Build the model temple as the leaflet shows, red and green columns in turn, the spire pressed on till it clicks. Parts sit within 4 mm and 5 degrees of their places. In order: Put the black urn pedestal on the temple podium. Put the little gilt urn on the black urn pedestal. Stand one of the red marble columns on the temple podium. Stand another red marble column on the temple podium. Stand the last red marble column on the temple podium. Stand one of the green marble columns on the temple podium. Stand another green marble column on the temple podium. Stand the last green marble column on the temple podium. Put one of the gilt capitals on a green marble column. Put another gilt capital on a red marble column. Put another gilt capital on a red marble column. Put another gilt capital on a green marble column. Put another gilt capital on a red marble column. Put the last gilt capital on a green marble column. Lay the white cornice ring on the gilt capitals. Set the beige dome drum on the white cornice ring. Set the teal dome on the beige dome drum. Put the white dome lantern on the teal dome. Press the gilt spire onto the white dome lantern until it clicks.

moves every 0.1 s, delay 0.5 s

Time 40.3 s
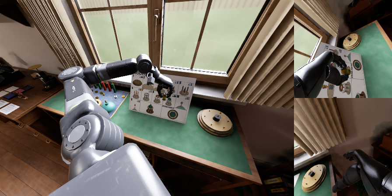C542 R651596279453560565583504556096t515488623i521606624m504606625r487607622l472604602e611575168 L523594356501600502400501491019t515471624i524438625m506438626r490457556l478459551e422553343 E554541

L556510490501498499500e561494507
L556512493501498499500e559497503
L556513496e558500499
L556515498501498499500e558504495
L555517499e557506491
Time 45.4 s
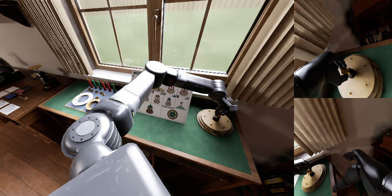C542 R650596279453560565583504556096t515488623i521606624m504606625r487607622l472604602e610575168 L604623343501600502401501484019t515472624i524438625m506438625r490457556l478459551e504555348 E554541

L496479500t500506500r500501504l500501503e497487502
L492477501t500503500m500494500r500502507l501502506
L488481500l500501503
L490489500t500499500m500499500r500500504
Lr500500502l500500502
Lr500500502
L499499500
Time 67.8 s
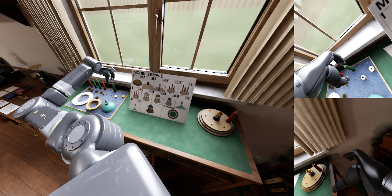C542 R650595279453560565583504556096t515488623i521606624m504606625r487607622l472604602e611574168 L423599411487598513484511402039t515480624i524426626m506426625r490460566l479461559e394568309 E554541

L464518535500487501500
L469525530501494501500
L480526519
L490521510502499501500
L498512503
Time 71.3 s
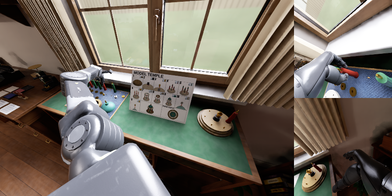C542 R651596279453560565583504556096t515488623i521606624m504606625r487607622l472604602e611574167 L391623440482598507529512405014t515471624i524443626m506441626r490460566l479461559e417558339 E554541

L501488499t501487496i498509497m500506497r500500497
L501485498t502487496r500500497l501500497
L501485498t502486496
L501487498r499500497l500500498
L502488498t502484496i498509497m499507497l500500498
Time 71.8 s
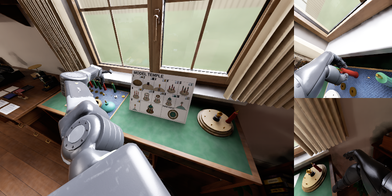C542 R651596279453560565583504556096t515488623i521606624m504606625r487607622l472604602e611574167 L391623440482598507529512405012t515470624i524444626m506443625r490460564l479461558e417558339 E554541

L501488498t502482495i497510497m499508497r500499497
L501492498i497510496m499508496l500499498
Li497511496r500499498
L501498499r499499499
hold
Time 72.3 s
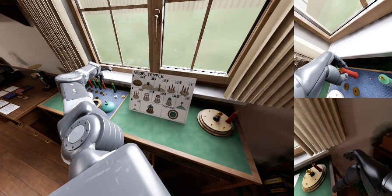C542 R651596279453560565583504556096t515488623i521606624m504606625r487607622l472604602e611574167 L391617440482598507529512405011t515470624i524445626m507443625r491460560l479461554e415558337 E554541

Lr500499499l500499499
L505494495
L512487488
L521482479500503500500m500507497r500498499l500499500
L530480470500509500500
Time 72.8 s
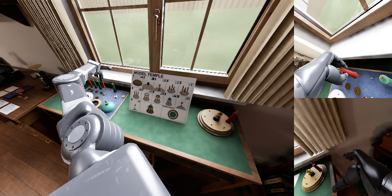C542 R651596279453560565583504556096t515488623i521606624m504606625r487607622l472604602e611574167 L391615440482598507529512405010t515470624i524445626m506444625r490459557l479460552e413558336 E554541

L535481464500514500500
L537485462499518500500e476510465
L538488462499520500500e480510467
L538490463499521500500e484507472
L538489463499522499500e486504473
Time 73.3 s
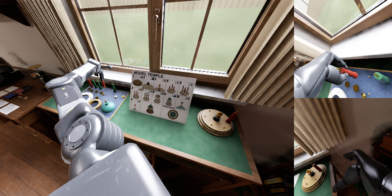C542 R651596279453560565583504556096t515488623i521606624m504606625r487607622l472604602e611574167 L396611436482598507528512405010t515470624i524445626m506444625r490458556l478459551e408560330 E554541

L539490462498522499500e489505476
L539490462498521499500
L539490463499521499500
L540490464499522499500e494501484
L540490465499522499500e496504487
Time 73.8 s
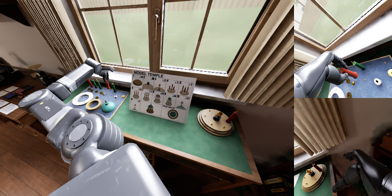C542 R651596279453560565583504556096t515488623i521606624m504606625r487607622l472604602e611574167 L414604418484598513499512401010t514470624i524445626m506444625r490457556l478458551e396564313 E554541

L541490466499521499500e498503492
L543491466499521499500e499502495
L544492468498522499500e500500500
L545492470498522499500e501500504
L545493471499522499500e503500508
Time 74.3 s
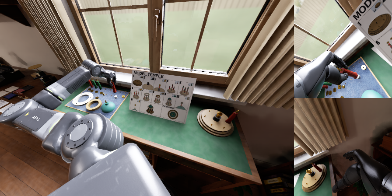C542 R651596279453560565583504556096t515488623i521606624m504606625r487607622l472604602e611574168 L433599400489598516463511408010t514470624i524445626m506444625r490457556l478458551e391565302 E554541

L546493472499521499500e503500510
L547494474499521499500e506498517
L549494475499521499500e507496521
L548495477499521499500e509496524
L548494478499521499500e513497528
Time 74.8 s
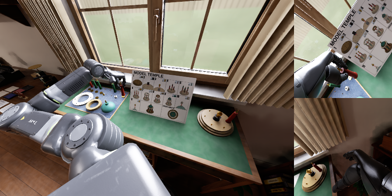C542 R651596279453560565583504556096t515488623i521606624m504606625r487607622l472604602e611574168 L454595383496598518432510428010t514470624i524445626m506444625r490457556l478458551e391566300 E554541

L549495479499521499500
L549496480499521499500
L549496479499518499500t503482494
L551495479500513499500
L553495478500507499500
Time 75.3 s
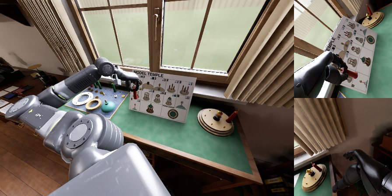C542 R650595279453560565583504556096t515488623i521606624m504606625r487607622l472604602e611574167 L478591370504599517410511457010t514470624i524445626m506444625r490457556l478458551e393564308 E554541

L556495477
L556495477
L557495478499499499500
L556496481499498500500
L557496484500498500500
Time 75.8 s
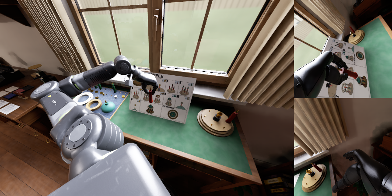C542 R651596279453560565583504556096t515488623i521606624m504606625r487607622l472604602e611574168 L503590360510599513401511488010t515469624i524445626m506444625r490457556l478458551e403560326 E554541

Re500500500 L559495488500498500500e561483528
L560495492500498499500e563482522
L560496497e562484516
L559497502500499499500
L557497508500498499500
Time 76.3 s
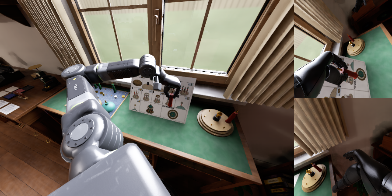C542 R650596279453560565583504556096t515488623i521606624m504606625r487607622l472604602e611574168 L532589349510599512401511489010t515469624i524445626m506444625r490457556l478458551e425552345 E554541

L557497514500498499500
L556499518500498500500
L556502521e554496494
L553510520500499499500
L547521519
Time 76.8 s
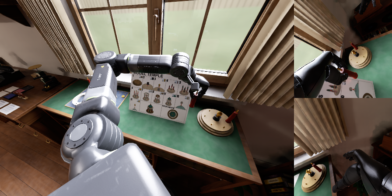C542 R650596279453560565583504556096t515488623i521606624m504606625r487607622l472604602e610574168 L562587346509599512402511486010t515469624i524445626m506444625r490457556l478458551e457544356 E554541

L535537515500499499500
L521546511
L508547506
L500538504e506515499
L497522502e503508500
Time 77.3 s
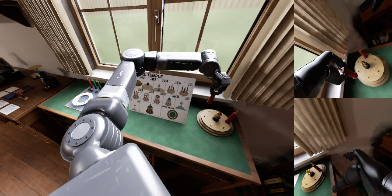C542 R651597279453560565583504556096t515488623i521606624m504606625r487607622l472604602e610574168 L591590354509599511402510484010t515469624i524445626m506444625r490457556l478458551e485544354 E554541

L497508501
hold
hold
L499499500
hold
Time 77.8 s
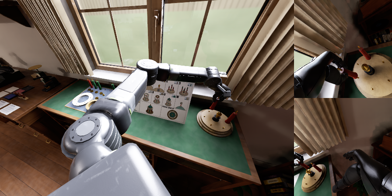C542 R650597279453560565583504556096t515488623i521606624m504606625r487607622l472604602e610574167 L602610358509599511402511483010t515469624i524445626m506444625r490457556l478458551e496554351 E554541

hold
L498499500
L497499500
hold
hold
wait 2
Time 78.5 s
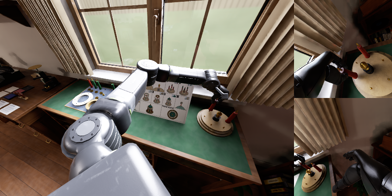C542 R650596279453560565583504556096t515488623i521606624m504606625r487607622l472604602e610574167 L602612358509599511402511483010t515469624i524445626m506444625r490457556l478458551e495554351 E554541

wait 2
L499499501499500500500
L499501502t502482494m500506497
L499505501499500500500
L498508500
L498509499
L499509500
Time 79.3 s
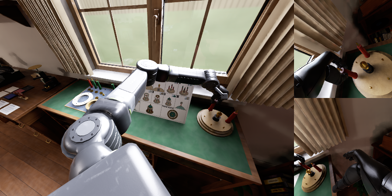C542 R650596279453560565583504556096t515488623i521606624m504606625r487607622l472604602e610574167 L601613358509599511402511483010t515469624i524445626m506444625r490457556l478458551e495554352 E554541

L499506499
hold
hold
hold
L499499500
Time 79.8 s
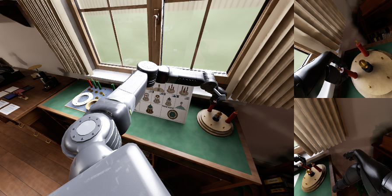C542 R650596279453560565583504556096t515488623i521606624m504606625r487607622l472604602e610574167 L601616359509599510402511483010t515469624i524445626m506443625r490457556l478458551e495556352 E554541

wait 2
Lt502487496i498509497m500505498
L499498500t501495499i499503499m500502499
Lt500501500i500499500m500499500
Lt500501500i500499500
Lt500501500i500498500m500498500
L499497500t500502500i499498500m500497500
L499487500t500505500i499492500m500492500r500501501l500501501
L497475499t500508500i499486500m500490500r500501502l500500503
L491463496t500505500i500490499r500502506l501502505
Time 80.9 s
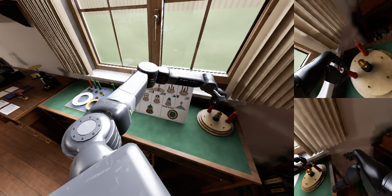C542 R650596279453560565583504556096t515488623i521606624m504606625r487607622l472604602e610574167 L601617359509599510402511483013t515471624i525443627m506442626r490457556l478458551e495557351 E554541

L482457492t500501500i500495499r500501504l500501503e481479506
L470460487497500500500t500497500i500500499m500499500r500502506l501502505e470480508
L459471483495499500500r500501505e461487509
L451482480493499500500l501501503e454493508
L448492480491499500500l500500502e451500506
L448496482490500500500l500500501e451502503
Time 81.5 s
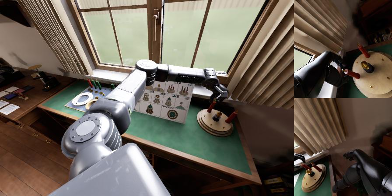C542 R650596279453560565583504556096t515488623i521606624m504606625r487607622l472604602e610574167 L600609358509599510402511483032t515478624i524431626m506432626r490458558l478459554e493553352 E554541

L450500484491500501500e454503500
L461499488493500501500e462503499
L472499493495500500500
L485501496496500501500
hold
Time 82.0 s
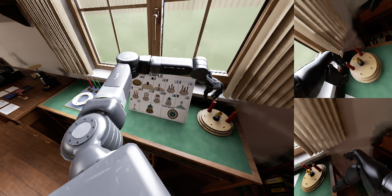C542 R650595279453560565583504556096t515488623i521606624m504606625r487607622l472604602e610574167 L580595350510599502402510481029t515475624i524431625m506431626r490460565l479461559e473547356 E554541

hold
L499500499500500500500
hold
hold
B498503500
